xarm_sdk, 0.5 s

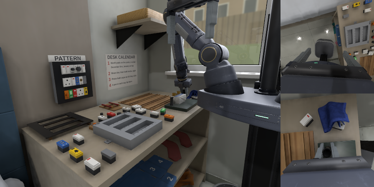R -98 -511 837, -36 -12 -93, -32 95 0, 22. L 444 -34 1147, 0 0 -100, 0 -100 0, 110. Base. Camera 777 249 1093, -53 -82 -21, -84 54 -3
right.set_servo_cartesian([-97.6, -510.6, 836.7, 179.8, -22.1, -161.5])
right.set_gripper_position(171)
left.set_servo_cartesian([444.4, -34.4, 1146.9, -179.9, 0.1, 0.0])
left.set_gripper_position(850)
base.move(0.0, 0.0, 0.0)

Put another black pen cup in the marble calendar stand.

right.set_servo_cartesian([-98.3, -510.7, 823.9, 179.8, -22.0, -161.5])
right.set_gripper_position(98)
left.set_servo_cartesian([444.4, -34.3, 1147.0, -179.9, 0.1, 0.0])
base.move(0.0, -0.1, 0.0)
